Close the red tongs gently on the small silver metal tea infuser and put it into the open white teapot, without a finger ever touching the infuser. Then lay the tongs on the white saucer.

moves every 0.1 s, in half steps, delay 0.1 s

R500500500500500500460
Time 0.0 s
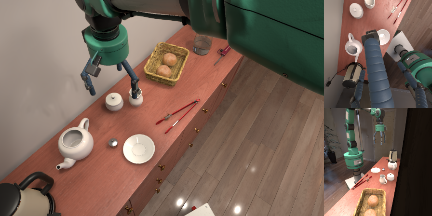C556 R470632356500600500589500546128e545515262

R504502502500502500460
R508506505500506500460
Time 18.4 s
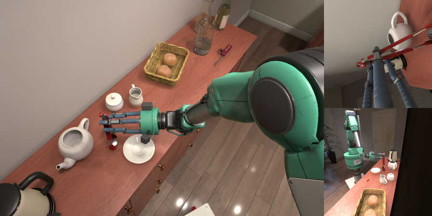C556 R457678349401515502515589543040e549554291

R500500500
R500500500500500500500
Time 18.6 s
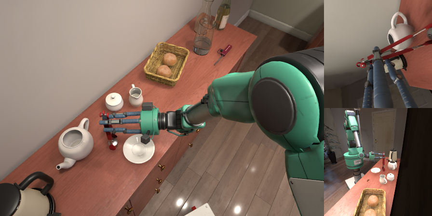C556 R457678349401515503515589543038e549553290

R500498500
hold
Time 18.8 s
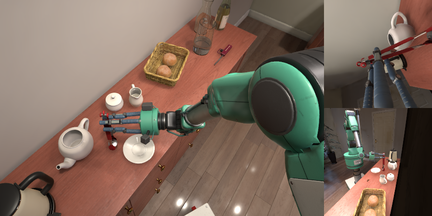C556 R457678349401515502515589543035e549553290

hold
R500492500500500500493
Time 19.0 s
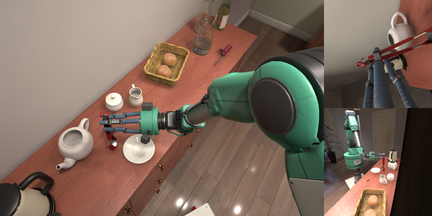C556 R457678349401516502515589543035e549553291

R500480500500500500504
R496460498
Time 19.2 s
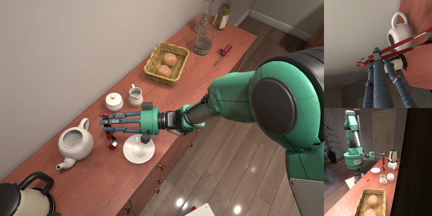C556 R457677349401516502515589542035e549553290

R492440498500498500500
R485418498
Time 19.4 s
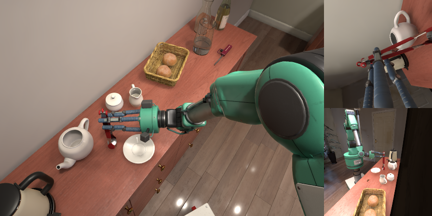C556 R456673349401516502515589542035e549551288

R480404498500496500500
R473400496500494500500
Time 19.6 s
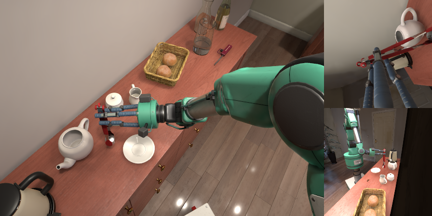C556 R455664349401516502515589542035e551546283

R465404496501492502500
R446424494501490502500
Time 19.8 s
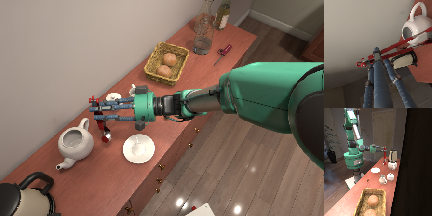C556 R452653348401516499515589543035e552541276

R430444490501486502500
R413470489501484502500
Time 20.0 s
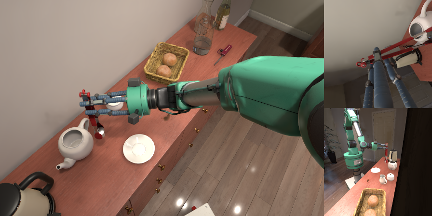C556 R445646347401516495513589543035e552538273

R405486489501482502500
R410498489500484500500
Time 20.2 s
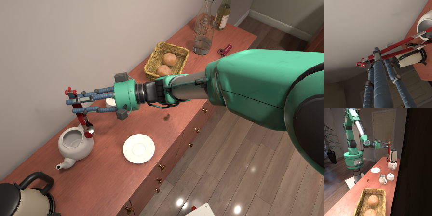C556 R436643346402516489510589544035e548538274

R421502491500488500500
R444504493501492502500
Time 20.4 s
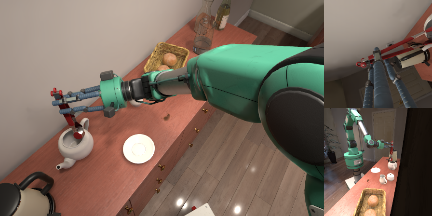C556 R424643345403516482507589545035e541541279

R465506496
hold
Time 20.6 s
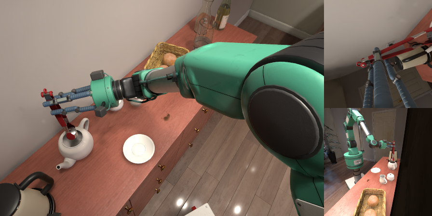C556 R421644344403516481506589545035e540541280

R497500499
hold
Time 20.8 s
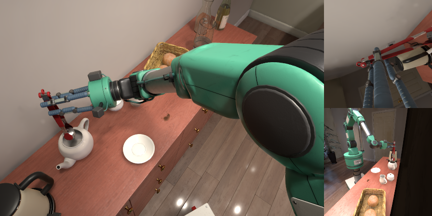C556 R420644344403516481505589545035e539542281

hold
R502510499
R502526499
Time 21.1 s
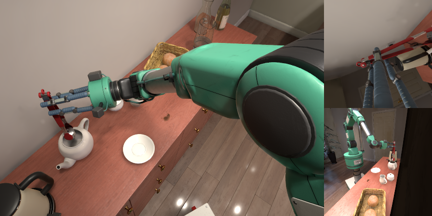C556 R420644344403516481505589545035e539542281

R500550500
R500568500
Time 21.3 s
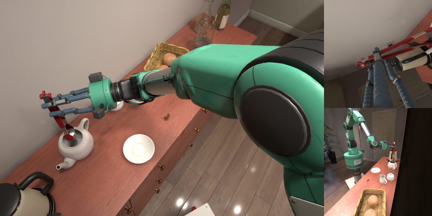C556 R420647344403516481506589545035e538543282

R500580500
R500584500
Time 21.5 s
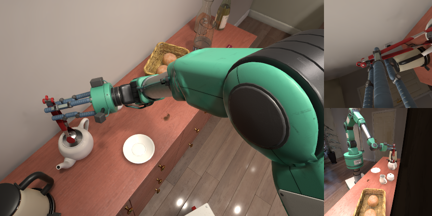C556 R420653344403516481505589545035e536547286

R500580500499500498500
R502572499
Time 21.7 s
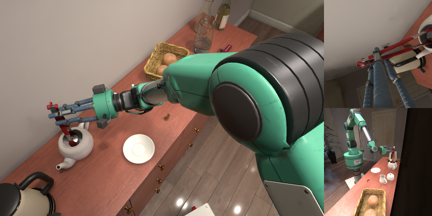C556 R420662344403515481505589545035e533551290

R500552500
R502538499
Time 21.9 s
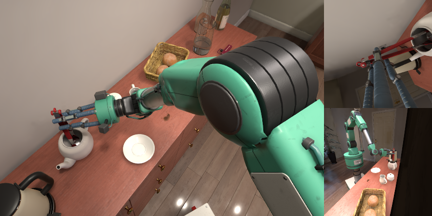C556 R420670344403516480505589545035e531556294

R500522500
R500512500
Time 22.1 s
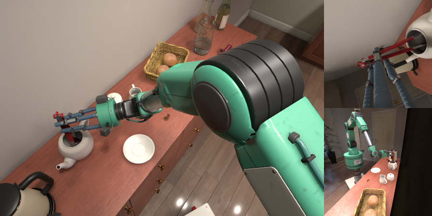C556 R420675344403516481506589545035e530558296

hold
R500500500500500500510
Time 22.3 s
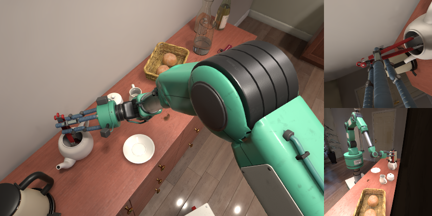C556 R420676344403516481506589545035e529559296

R500500500500500500503
hold
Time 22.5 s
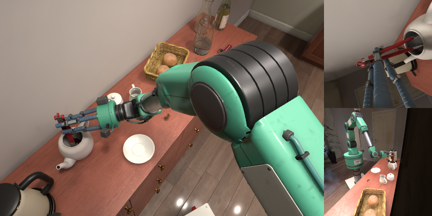C556 R420676344403516481506589545035e529559296

hold
hold
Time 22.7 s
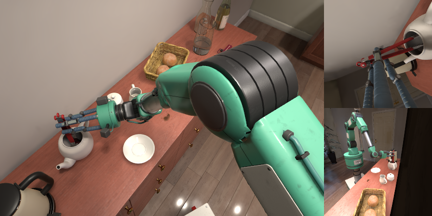C556 R420676344403516481506589545038e529559296

hold
hold
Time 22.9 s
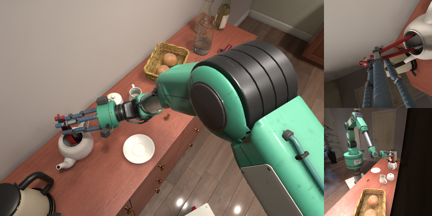C556 R420676344403516481506589545039e529559296

hold
R500494500
R500486500
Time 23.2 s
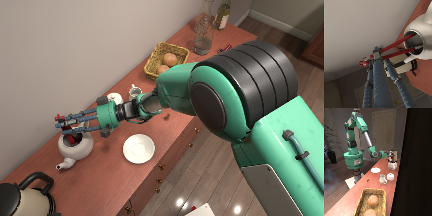C556 R420676344403516481506589545039e529559296

R502474499
R502464499
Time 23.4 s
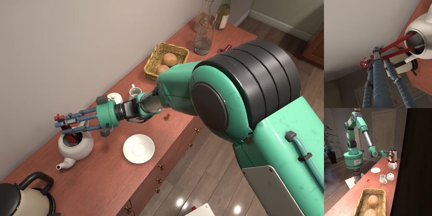C556 R420675344403516481506589545039e530558296

R500450500
R500440500
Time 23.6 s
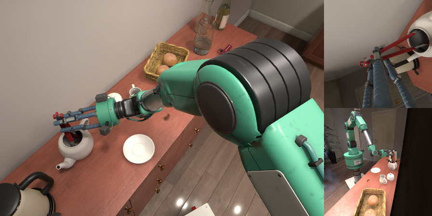C556 R420671344403516481506589545039e531556294

R503426498
R505416497500500500490
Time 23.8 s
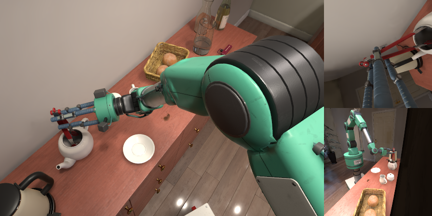C556 R420664344403516481506589545039e532553291

R505408497500500500477
R510408496501498497500
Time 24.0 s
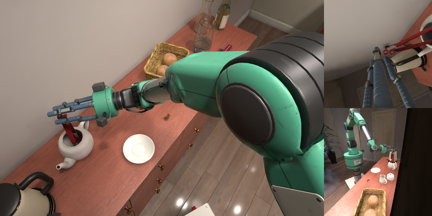C556 R420654344403516481506589545038e535548287

R517418496502498489500
R526436493503498482500
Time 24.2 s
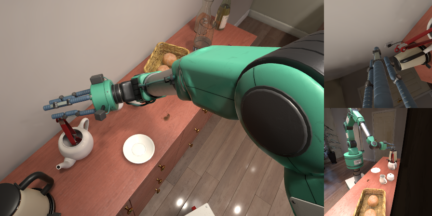C556 R422645343404518481507589545036e539543281

R535462492504500473500
R543486494507500467500
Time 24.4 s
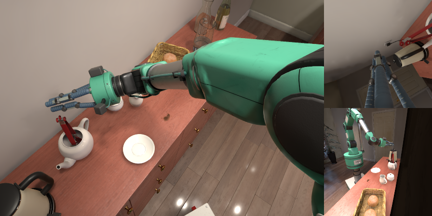C556 R425639343405525481514587546015e543537275

R551506494510498463500
R552524493510498463500
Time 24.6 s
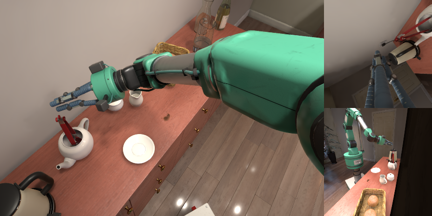C556 R430638342409537482524584549015e547533270

R554540492509498461500
R557552490510500460500
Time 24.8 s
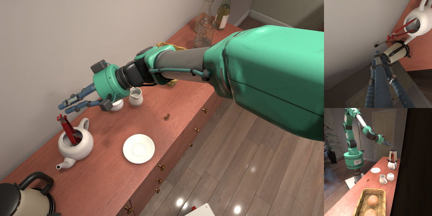C556 R435642341415549483535578552015e549530265

R560564493510500460500
R562574494510500460500
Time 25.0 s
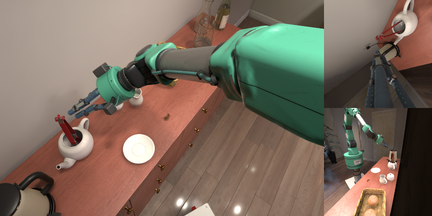C556 R441647340422561485545571555015e551528262

R565584494510500460500
R565588494510500460500
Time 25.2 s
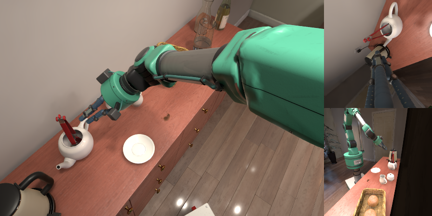C556 R450658340434574489556559557015e552526260

R563592495510502463500
R561596499509504466500
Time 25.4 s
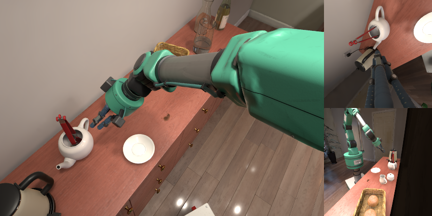C556 R455664339441580491562552559015e551526260

R557592500507502470500
R546580502506502475500
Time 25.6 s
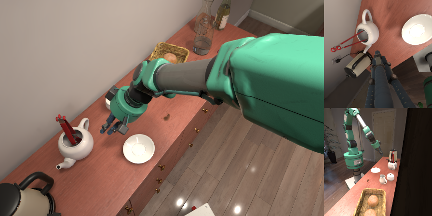C556 R461674339450587494568543559015e550526262

R533562500504502481500
R521538499504502488500
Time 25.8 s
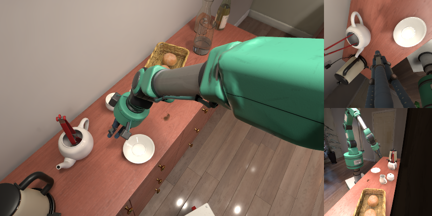C556 R466682340457590496572537560015e548527264

R510518501
R504506500501500497500
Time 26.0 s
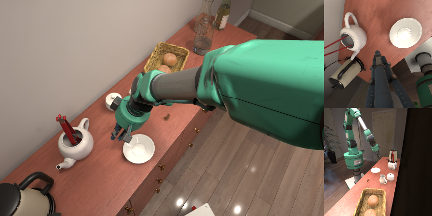C556 R467685340460592497573533560015e547528265

R502500499
hold
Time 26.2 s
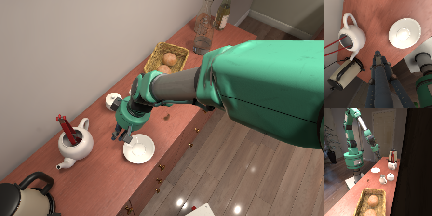C556 R468686340461592497573533560015e547528266

hold
hold
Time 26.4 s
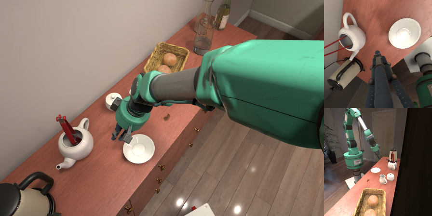C556 R468686340461592497573533560015e547528266

R496500500498500504515
R488502500496500509500
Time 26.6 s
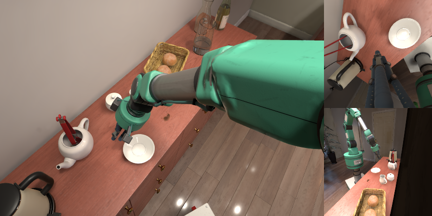C556 R467686340461592497573533560015e547528266

R479504501494500516500
R472504501493500523500
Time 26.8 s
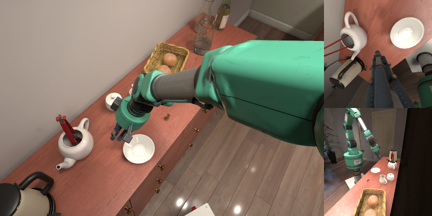C556 R466686340457590496572537559015e546528266

R463506502490500530500
R459506502489502535500
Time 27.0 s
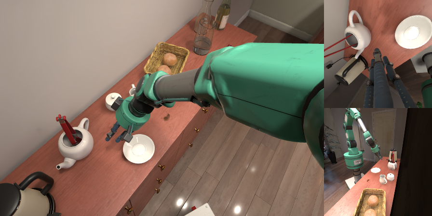C556 R463687340449586493568545558030e546531268

R457506503489502538500
R457506503489500538500
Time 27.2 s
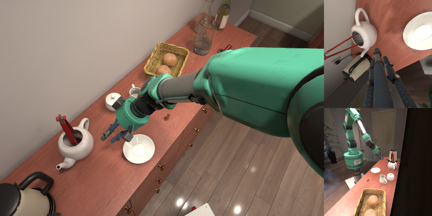C556 R458688340439579490562555555030e546534271

R456506505490500540500
R456506505490500540500
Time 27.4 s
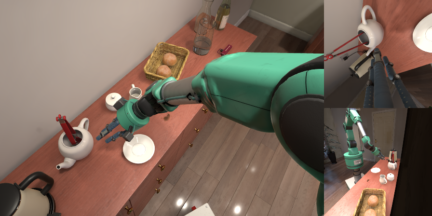C556 R452688341427567486552568552030e545541278

R457504503491500539500
R457504503491500539500e480552555
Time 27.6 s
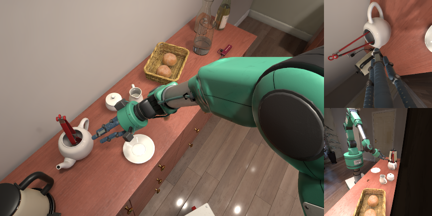C556 R449689341421559484545574551030e544544280

R457506503491500539500
R458506505491500539500
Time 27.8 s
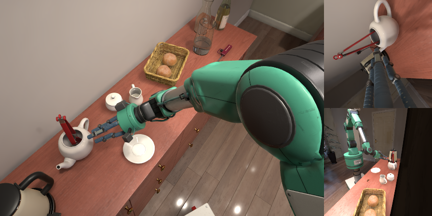C556 R445689341414547482534581548030e542549286

R457504503492500540500
R459504502492500540500
